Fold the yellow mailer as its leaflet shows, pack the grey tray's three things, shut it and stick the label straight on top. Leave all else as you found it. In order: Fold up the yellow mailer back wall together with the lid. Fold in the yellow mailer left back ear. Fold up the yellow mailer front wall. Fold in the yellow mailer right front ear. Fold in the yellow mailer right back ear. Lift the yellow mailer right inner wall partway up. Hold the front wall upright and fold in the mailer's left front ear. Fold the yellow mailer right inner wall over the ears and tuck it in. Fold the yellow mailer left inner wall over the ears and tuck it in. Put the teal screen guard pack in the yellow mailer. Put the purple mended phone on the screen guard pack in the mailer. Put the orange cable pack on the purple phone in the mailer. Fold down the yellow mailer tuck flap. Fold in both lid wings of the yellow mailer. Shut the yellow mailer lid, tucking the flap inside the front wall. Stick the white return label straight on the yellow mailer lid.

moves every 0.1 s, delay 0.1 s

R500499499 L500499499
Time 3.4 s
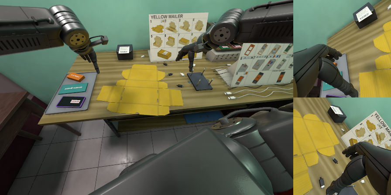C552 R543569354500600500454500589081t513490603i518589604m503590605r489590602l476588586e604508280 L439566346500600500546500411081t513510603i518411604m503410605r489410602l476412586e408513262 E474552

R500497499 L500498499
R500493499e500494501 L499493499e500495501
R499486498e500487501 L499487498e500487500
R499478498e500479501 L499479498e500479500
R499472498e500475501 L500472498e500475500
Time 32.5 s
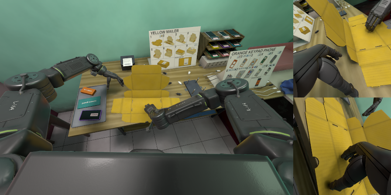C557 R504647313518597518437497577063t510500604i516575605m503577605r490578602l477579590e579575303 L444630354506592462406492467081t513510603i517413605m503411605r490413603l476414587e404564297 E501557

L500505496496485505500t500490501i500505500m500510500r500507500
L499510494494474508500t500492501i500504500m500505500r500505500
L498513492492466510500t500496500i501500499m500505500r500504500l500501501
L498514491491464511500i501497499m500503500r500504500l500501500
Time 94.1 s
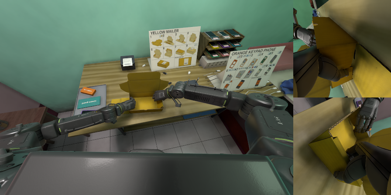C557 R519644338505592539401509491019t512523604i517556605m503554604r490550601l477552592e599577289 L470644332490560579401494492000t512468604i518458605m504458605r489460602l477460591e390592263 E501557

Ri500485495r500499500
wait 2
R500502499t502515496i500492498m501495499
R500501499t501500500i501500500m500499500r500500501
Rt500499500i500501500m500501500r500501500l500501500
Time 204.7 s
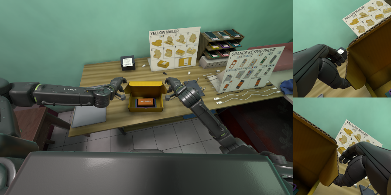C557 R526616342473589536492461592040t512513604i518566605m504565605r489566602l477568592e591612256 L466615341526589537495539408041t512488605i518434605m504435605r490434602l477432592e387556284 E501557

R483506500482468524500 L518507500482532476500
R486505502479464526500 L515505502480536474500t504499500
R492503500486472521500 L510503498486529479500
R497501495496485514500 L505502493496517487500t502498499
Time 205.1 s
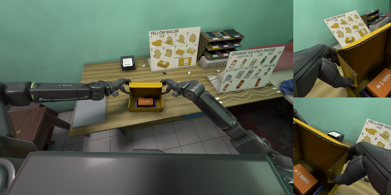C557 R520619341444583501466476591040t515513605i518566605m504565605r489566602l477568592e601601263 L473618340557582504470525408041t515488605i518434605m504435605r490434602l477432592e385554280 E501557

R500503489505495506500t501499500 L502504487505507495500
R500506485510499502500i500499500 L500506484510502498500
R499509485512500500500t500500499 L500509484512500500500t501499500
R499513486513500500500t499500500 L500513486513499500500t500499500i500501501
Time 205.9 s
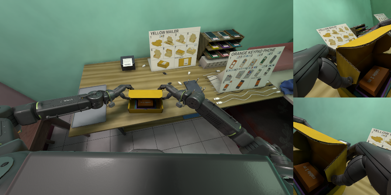C557 R520624335439578514463456582041t514512604i518566605m504565605r489566602l477568592e604602255 L473624334561578516465544417040t514486604i518433606m504435605r490434602l477432592e382572269 E501557

R500511497507500500500t499501500 L500511498507499500500
Lt499500501i500503500
Lt499500500
Lt499499500
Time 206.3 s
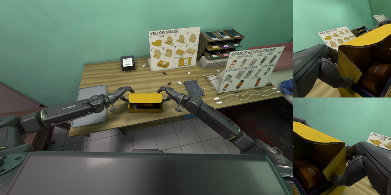C557 R520627334438576520463450578041t513512604i518566605m504565605r489566602l477568592e604602252 L473627334560577522465550420041t513488605i518434606m504435605r490434602l477432592e383580264 E501557

Rt499502500 Li499502499
Ri500497500 Lt499499500
R503498500 L500501500i499502499
R512491501500501498500 L497503500t499498500
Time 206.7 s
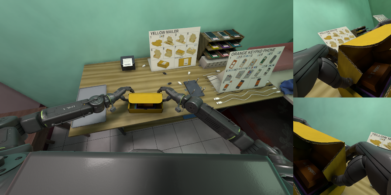C557 R520627334438576520463450578041t512512604i518566605m504565605r489566602l477568592e604602252 L473627334560577522466550420041t513488605i518434605m504435605r490434602l477432592e383580264 E501557

R519480497498502494500 L495503500
R524467486495504486500t500503500 L495503499i499503500
R519456477491507478500t500501500i500501500 Lt500499499i499505500
R508451475490509470500t500499500
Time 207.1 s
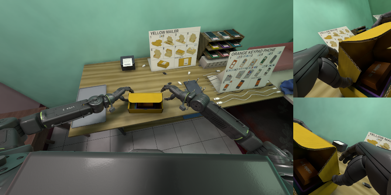C557 R526618331449584518460458582038t512514604i518564605m504565605r489566602l477568592e608599249 L472627333561577522465550421041t512487605i517432605m504434605r490434602l477432592e382581262 E501557

R496452481491510468500e487499544 Li500506500
R485462491494508473500e479498558 Lt501500500i500507500
R478472497496506479500e478491563
R473478500497503484500e485471567 Li499508499
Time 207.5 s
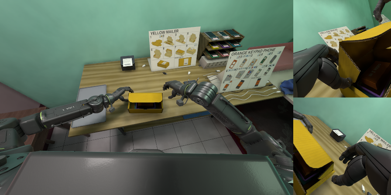C557 R525607327477596515458477588040t512513604i518565605m504565605r489566602l477568592e605599260 L472627334561577522465550421041t512487604i518432606m504434606r490434602l477432592e382581262 E501557

R470482501498502486500e494443573 Li499508499
R463489501498501490500e490428574 Li499509499
R455497501499501493500e480430569 L500501499500500500500t501499500
R447502500e465442561
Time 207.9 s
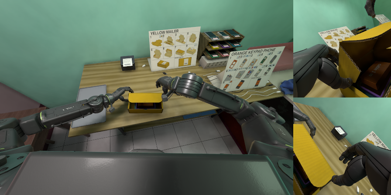C557 R512602327493599513458485590040t512513604i518565605m504565605r489566602l477568592e598579288 L472627334560577522465550421041t512487604i518433605m504434605r490434602l477432592e382581262 E501557

R443504499e454455552 Lt502499501i499509499
R442505499e448464544
R447505499500500500500e448474534 Li499510499
R463503499e463482522
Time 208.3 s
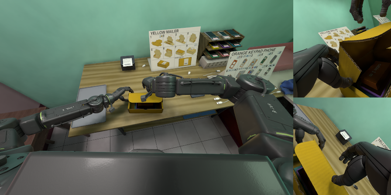C557 R496603327494599513458486590040t512513604i518565605m504565605r489566602l477568592e587568301 L472627333561576522465550421041t513487605i518433605m504434605r490434602l477432592e382581262 E501557

R481501499
Li499510499
Lt500499500
Li500511499
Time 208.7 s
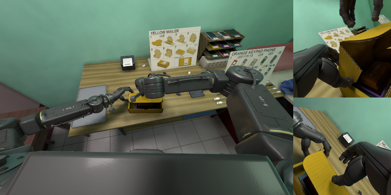C557 R489604326494599513458486590040t512513604i518565605m504565605r489566602l477568592e578564306 L472627333561576522465550421041t513487605i517433605m504434605r490434602l477432592e383581262 E501557

hold
R500505498e500499500 Lt500499499
R500512498e500496501
R500518498e499496501 Li499511498
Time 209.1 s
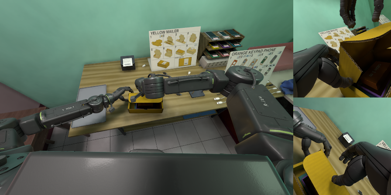C557 R489605326494599512458486590040t512513604i518565605m504565605r489566602l477568592e577563306 L472627333561576522466550421041t513488604i518434606m504434605r490434602l477432592e383581262 E501557

R501519499e499497501
R501519500e498497501
R501520500501499500500e499499501
R501517501t500501500e499501500 L496496503t501497500
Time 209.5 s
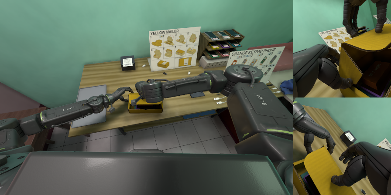C557 R489612326494599513458486590041t513511604i518565605m504565605r489566602l477568592e577562307 L472628333561576522465550421040t512488604i518436605m504434605r490434602l477432592e383581262 E501557

R501511501t500502500e499501500 L489488510
L486483525i499506499
Rt499503500 L488482541t500499500i500497500
L497486547501506503500t500501500i500492501
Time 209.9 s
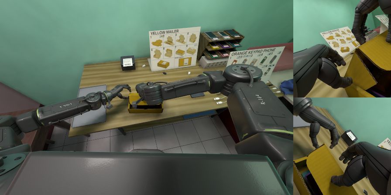C557 R489614327494599513457486589041t513511604i518565605m504565605r489566602l477568592e577562307 L468624340561576522465550421034t513486604i517443604m504434605r490434602l477432592e382577265 E501557

Rt499503500 L507491544503516507500i501491501
Rt499504500 L516496531504526512500e523482547
R501501499 L522500517505532516500e527483546
L525503506505535518500
